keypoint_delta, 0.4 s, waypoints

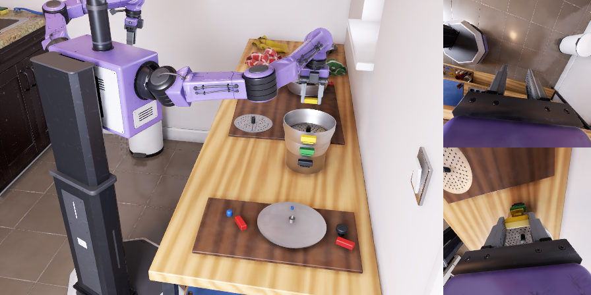R 319 667 1426, 0 100 -1, 98 0 -19, 47. L -410 639 1965, -17 98 2, 8 -1 100, 40. Base. Camera 871, 0 52 85, 100 0 0

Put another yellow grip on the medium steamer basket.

R500529497510499498490499502 L500500500 B500500500
